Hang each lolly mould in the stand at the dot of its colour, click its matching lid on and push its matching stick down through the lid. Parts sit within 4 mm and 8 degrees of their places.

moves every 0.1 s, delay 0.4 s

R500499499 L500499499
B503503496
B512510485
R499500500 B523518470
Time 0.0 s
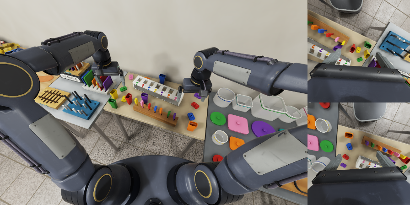C554 R545620338500600500400500499110e575535271 L444616361500600500400500499110e427539286

B534526457
B541531448
B545535442
B546535441
B545534443
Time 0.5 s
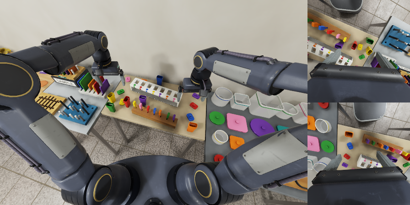C554 R544620338500600500400500499110e575535271 L444616361500600500400500499110e427539285

B538529452
B530523461
B519515475
B508506489
hold
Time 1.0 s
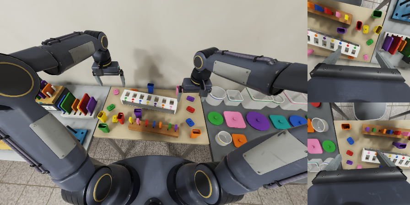C554 R545620338500600499400500499110e577535270 L444616361500600500400500499110e429539283

hold
hold
L499501501
hold
hold
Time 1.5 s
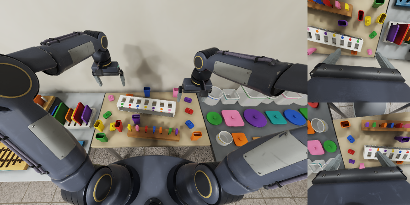C554 R545620337500600500400500499110e575535270 L444616360500600500400500499110e427539286

hold
R500496506500500500460 L500500493500500500460
R499495514501501500460 L500503486500501500460
R498505525501502500460 L500516478500502500460
R498517535501502500500 L501532471500502500460
R498525541501502500464 L500541468500502500460
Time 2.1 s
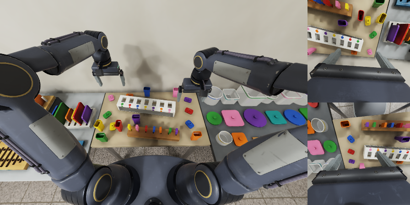C554 R545620338500600500400500499110e575535271 L444616361500600500400500499110e427539287

R498527542502503500500 L500543466500502500469
R498527541502503500500 L500542466500502500500
R499527542502502500500 L501542467500502500500
R499527542502502500500 L501543469
R499527542502503500500 L500544472500502500500
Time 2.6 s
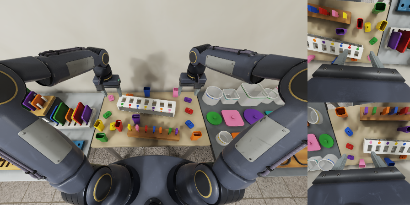C554 R544626353500600500400500502069e572539285 L444629349500600500400500502061e425537280

R498527542503503500500 L500538480
R498528542503502500500 L501531488
R498529539502502500500 L501519494
R499531535502502500500 L500509497
R499529525502502500500
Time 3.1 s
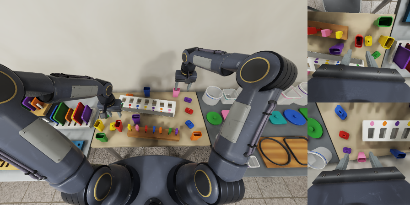C554 R543641377500600502400500507062e567551307 L444653332500600500400500505044e424537282

R500525514
R500516505
R500507501
R500502500
hold
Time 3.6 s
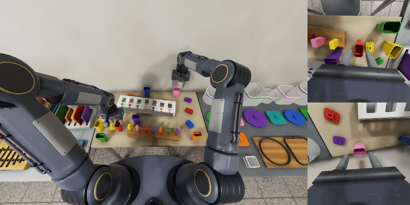C554 R542658396501600505401500511062e561569323 L444663328500600500400500506044e426540287

hold
hold
hold
R500498498
L500499499
R500498498
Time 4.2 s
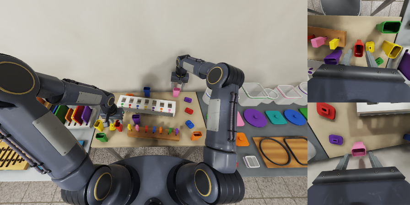C554 R542663398501600506401500511062e560572325 L444663329500600500400500506044e426540287

hold
hold
hold
R500507498 L500506499
R500514497500499500500 L500513499
R500517498 L500517500
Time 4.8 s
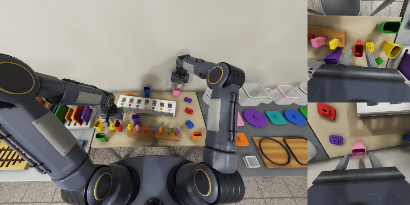C554 R542662398501600506401500511062e560572325 L444663328500600500400500506044e426540287

R500516499 L500516500
R500510499 L500510499
hold
hold
R501499499500500500482 L500499499500500500482
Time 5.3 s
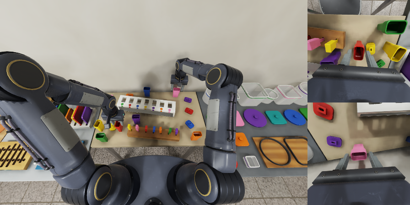C554 R542669397501600506401500510062e560574326 L444668329500600500400500506044e427542292

hold
R500499499
hold
hold
hold
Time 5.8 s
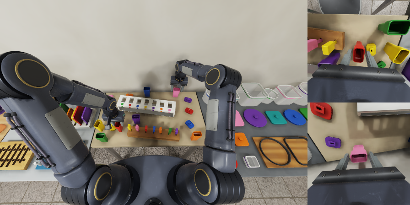C554 R542670397501600506401500510061e560575327 L444670329500600500400500506044e427543294

hold
R500499499500500500490 L501499499500500500491
hold
hold
hold
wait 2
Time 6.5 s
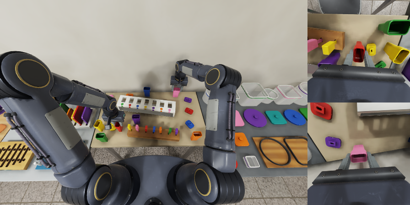C554 R542670397501600506401500510050e560575327 L445670328500600500400500506031e427543294

hold
R500492499500503500500 L500488501
R500485498500507500500 L501477503
R499480496500513500500 L504470510
R498480494499517500500 L507469520500501500500
R497481492499519500500 L510472530500502500500
R496482490500519500500e498487493 L513475536500503500500
R495483487499519500500 L514478539500503500500
R495485486499519501500 L515481541
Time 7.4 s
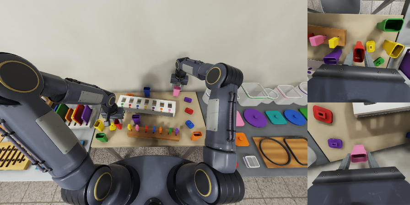C554 R542665397501600505402500521049e559572325 L445662331500600500400500506031e426540288

R493486485500519500500 L515483543501502500500
R494487484500519500500 L515484542501503500500
R493487483500519500500 L514488542500503500500
R493489483499519500500 L513493538500503500500
R492490483499519500500 L510503527
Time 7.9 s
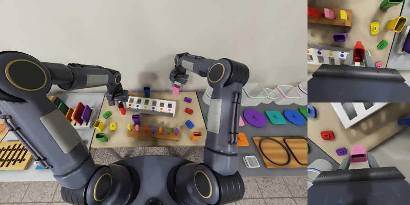C554 R539655391503600503418500557049e557562319 L453648353500600499401500510031e430543296

R492490482500519500500 L506511516
R492490481500519500500 L502512507
R493490481500519500500 L500509501
R493491482500519499500 L500505499
R492492482500520499500 L500502499
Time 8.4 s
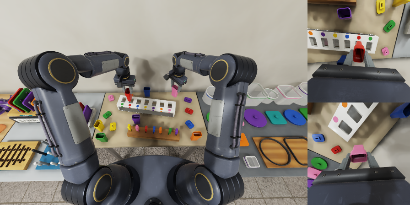C554 R535650383504600502441501581049e554556314 L459645372500600499401500515031e435550306

R492493482500519500500
R492494481500519500500
R492497481500519499500
R493501482500519499500
R495506487500516499500
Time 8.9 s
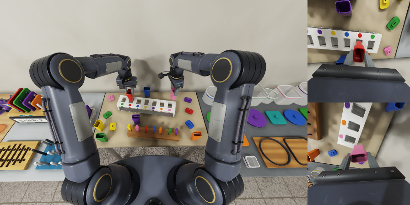C554 R531645373505600501475501597049e550549307 L460649374500600499401500515031e436553309

R497509493500512500500
R499510497500507500500
R500508499
R500505499
R500502499
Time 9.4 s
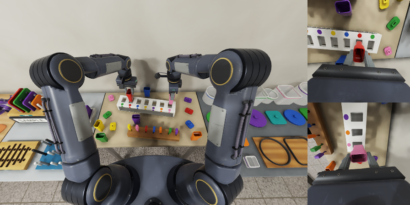C554 R527645364506600499509500600049e546545302 L460649374500600499401500515031e436553309

hold
hold
hold
R501503498 L500503497
R501507497501499500500 L500507495501501500500
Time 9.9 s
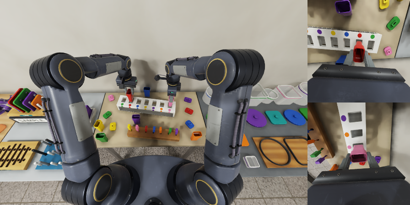C554 R527649364506600499515500599049e545546303 L460649374500600500401500515031e436553309

R501513497 L500513496
R500518498 L501518498
R500525500 L501525499
R501528499 L500529499
R501526499 L500526499
R500521499500500501513e500512512 L500521498499500500513
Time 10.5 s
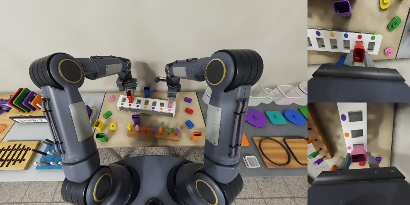C554 R527653363506600499514500599049e544547304 L460652373500600500401500516031e436553310

R500511499e502507507 L500512498
Re501503503 L500504497
hold
hold
hold
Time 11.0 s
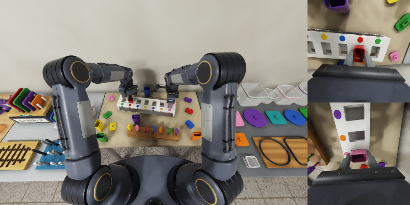C554 R527666363506600499514500599049e542552310 L460666373500600501401500515031e437559315

hold
hold
L500486499
L499474498501502500500
L496471493501507500500
R500497498 L492476485500513500500
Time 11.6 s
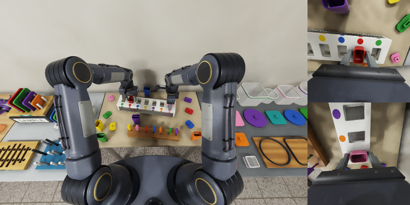C554 R527667363506600499514500599062e543553311 L460667373500600500401500515044e438560316

R500487499 L487483476499517500500
R499475499500500500482 L483490470500519501500
R494471497500499500500 L481496467500519500500
R486474493 L481498465500519500500
R473482488500498500500 L480500466500519500500
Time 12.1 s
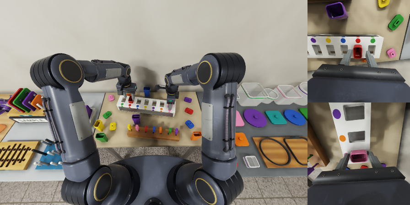C554 R527667363506600499514500599062e543553311 L458657370500600500403500526044e434553309

R463489484500496501500 L480500466500519500500
R457496481500496501500 L481500466499519500500
R454500480500496502500 L481500466499519501500
R453502480500495502500e481502498 L481501467500519500500
R454502480500495501500e480504498 L481500467500519500500
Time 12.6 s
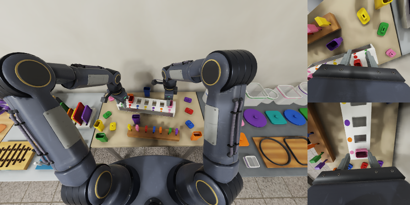C554 R520654361506600499513500599047e541547304 L448654353500600501419500559044e424546296

R453502480500496502500 L481500466500519500500
R455502480500496502500 L482500467500519500500
R456505481500496502500 L482500467500519500500
R460509482500496502500 L481501467499519501500
R471515486500497501500 L481505467499519501500
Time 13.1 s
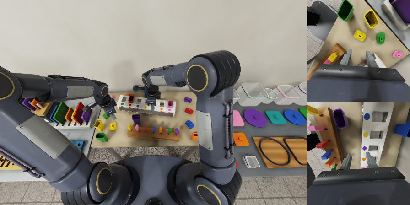C554 R495654350503600500504500600044e531547301 L437655334500600500446500584044e417541282

R483518492 L483509469500519500500
R493514497 L488513477500516500500
R499507498 L494515486500512500500
L498512493500507500500
L500506497
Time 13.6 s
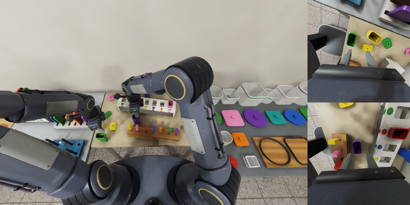C554 R473658341501600500497500600044e518551300 L427656317500600500479500598044e414537268

R501499500 L501502499
hold
hold
hold
hold
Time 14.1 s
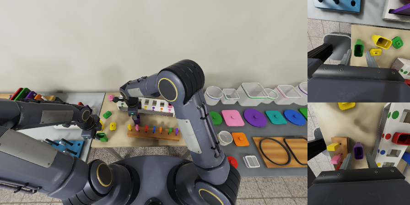C554 R471663341501600500497500600044e515553301 L423663310500600500498500600044e413538268

hold
R502500499
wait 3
R502505498500499501500 L501506499
R502512498 L501512499499499501500
R502516499500500501500 L501515500
R501515499 L501514500
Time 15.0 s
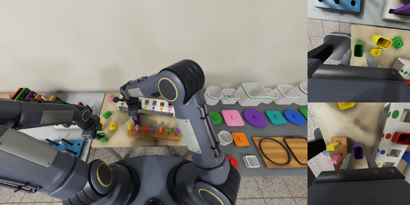C554 R471663341501600500497500600044e515553301 L423663310500600500498500600044e413538269

R501508499 L501508499
R501502499 L501502498
hold
R501499499501500500481 L501499499500500500482
hold
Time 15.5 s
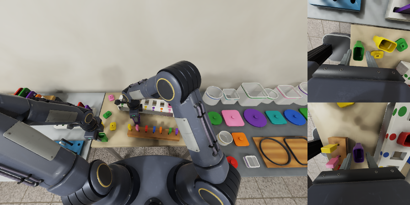C554 R472669340500600499496501600044e514555303 L423669310499600499497501600044e411541276

R501499499500500500500
hold
hold
hold
hold
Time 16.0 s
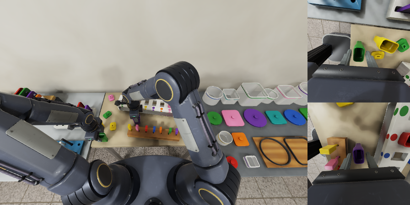C554 R472670340500600500496500600044e514555303 L423670310499600499497501600044e411541277

R501500499500500500491
L501499499500500500491
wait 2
R501488499 L501489502501496500500
R501477499500498500500 L502478505501492500500
R502473500500493500500 L506474512500488500500
R504477502500487500500 L510477521500484500500
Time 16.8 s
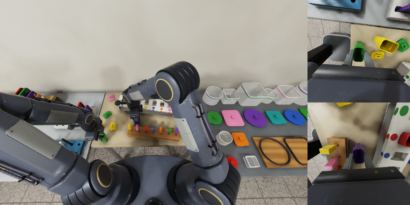C554 R472670341500600500496500600031e514555303 L423670310500600499497501600031e411541277

R507479506500483500500 L511481528500482500500
R509479509500481500500 L512484530500482500500
R512479511500481500500e521495506 L513487531500482500500
R514482512500481500500 L513489531500482500500
R516484513501481500500 L513489532500482500500
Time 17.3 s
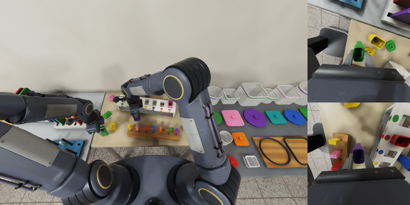C554 R473659341500600500482500598031e518551301 L425659317500600500476500597031e414538271

R516486514501481500500 L512490532501482500500
R516487515500481500500 L512489532501482501500
R517488515500481500500 L513489532500482501500
R518489515500481500500 L513490532500482500500
R518489515500481500500 L513489532501482500500e506509521
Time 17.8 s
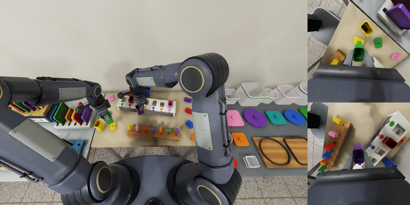C554 R480649348500600500448500585031e528549303 L432653335500600499444501583031e416540279

R518491516500481500500 L512489532501482500500
R518492516500481500500 L512490531501482500500
R519494517500481500500 L513490532500482500500
R518496516501482500500 L513490531500483500500
R517502515501482500500 L512494531501483500500
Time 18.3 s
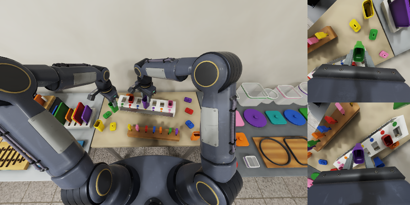C554 R489643357500600500421500561031e537549306 L439647353499600499419500559031e420544290

R516507514500481500500 L511498530501483500500
R510511509500484500500 L508506522501486501500
R505513504500488500500 L506512513500488500500
R502512500500493500500 L503512504
R501508499 L500508500501498500500
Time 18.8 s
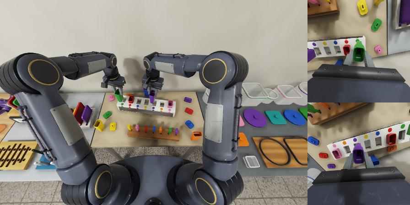C554 R498642366500600500404500529031e544552310 L445643371500600499404500529031e426549302

R500505498 L500505499
L500502499
hold
hold
hold
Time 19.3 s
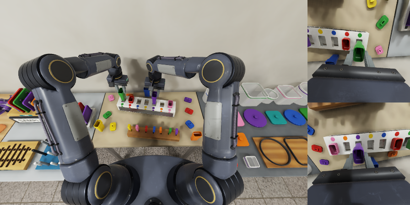C554 R501648368500600500401500514031e546555313 L447648376500600500401500514031e430554308

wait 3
R500500499
hold
R500499499
hold
R500500499 L501501499
R500508499 L500509499500501500500
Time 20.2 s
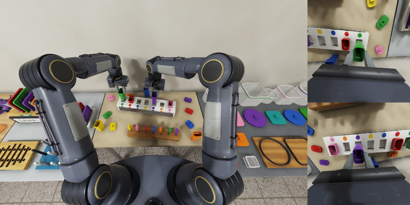C554 R500649368500600500401500514031e546555314 L447649376500600500401500514031e430554308

R501518499 L500518498499501499500
R501526499 L500526498
R501530499 L501530498
R501529499 L500529499
R501522499500500500513e498513510 L500522499501500500513
R501512499e500509507 L501512499
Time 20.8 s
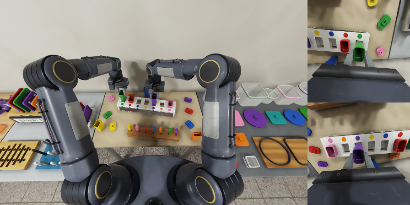C554 R500654368499600500401500514031e545557315 L447655376501600499401501515031e430555310

Re500504503
R500499499
hold
hold
hold
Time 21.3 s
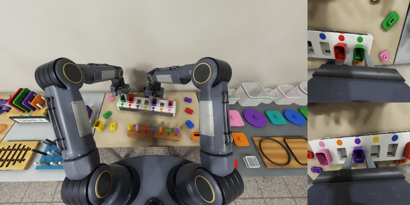C554 R500666368500600499401500514043e544563320 L447666376501600499401501515033e430561315

hold
R500486500 L500486498
R499473502500500500518 L498473496
R495472511502500499500 L493472488
R490478523503500499500 L486477479500501500500
R484488536504499499500 L478486468
R480496546506499499500 L472493459500502500500
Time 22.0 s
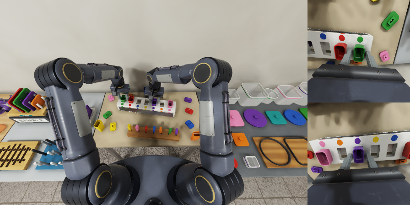C554 R500662368500600499401500514044e544561318 L447663375501600499401501515044e430558312

R479503548507499499500 L469498455
R480508546506499499500 L468500454499502501500
R486514534505499500500 L469501455499502501500
R492519520 L470501456500502500500
R497515509502500500500 L471503455
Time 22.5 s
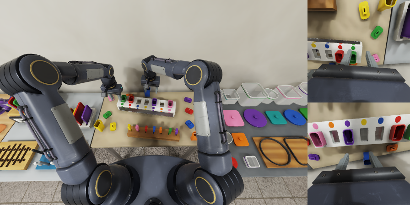C554 R493655384501600505401501513062e536567322 L438654362501600500402501517044e424549300

R500508502 L473507458500501500500
R501502500 L480514469499501501500
L488518481499501501500
L496514492
L499507497500500500500
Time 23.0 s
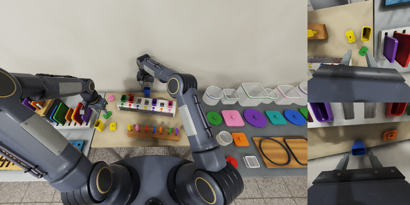C554 R487662400502599512401501512062e526585328 L420656338501600500402501521044e416541282

hold
hold
L501499499
hold
hold
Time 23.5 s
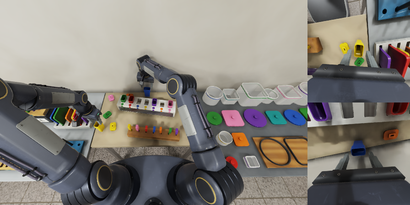C554 R487663400502599513401501512062e526585328 L414663329500600499402500522044e413542281

hold
hold
hold
R502499499
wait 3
R501502498 L501506500
R501506497500499501500 L501513500500501500500
R502508497 L501516500
R501508498 L501514500
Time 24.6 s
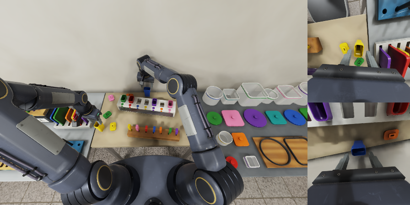C554 R487663400502599513401501512062e526585328 L414663329500600499402500522044e413542281

R501511498 L501508499
R501513499
R501509499 L501500499
hold
hold
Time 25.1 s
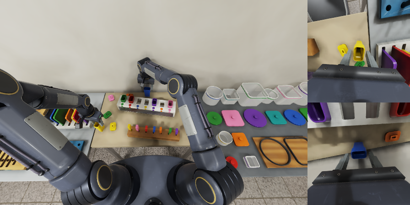C554 R487667400501599512401500511062e527585328 L414670329500600499403500523044e413545286

R501499499500500500481 L501499499501500500482
hold
R501499499
hold
hold
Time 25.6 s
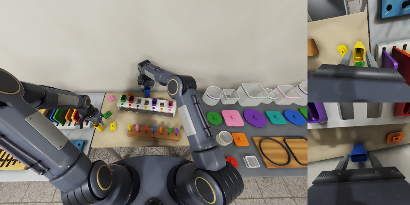C554 R487670400501599512401500512062e526587329 L414670329500600500403500523044e412545287

hold
L500499499500500500491
hold
R501499499501500500490 L501499499
hold
R501499499500500500500
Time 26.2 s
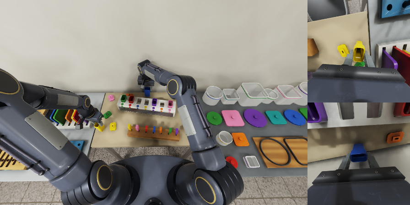C554 R487670400501599512401500512050e526587329 L414670329500600500403500523031e412545287

hold
hold
hold
R501488499
R501478499500502500500
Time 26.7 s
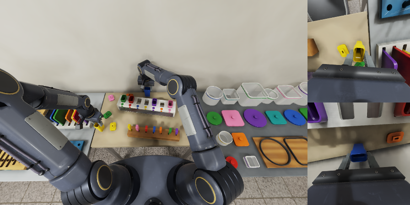C554 R487670400502599513401500512049e526587329 L414670329500600500403500523031e412545287

R501478498500507500500
R501483497499511501500
R500484496499515501500
R499484494499517501500
R498484492499518501500
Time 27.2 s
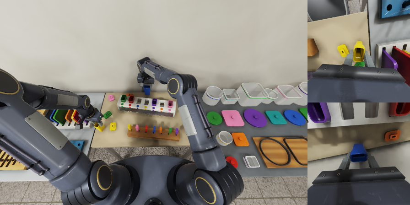C554 R487664400502599513401500514049e526585328 L414670329500600500403500523031e412545287

R497484491499519501500
R496486489499518500500
R496487488499518500500
R496488487499518500500e498494496
R496489487499518500500
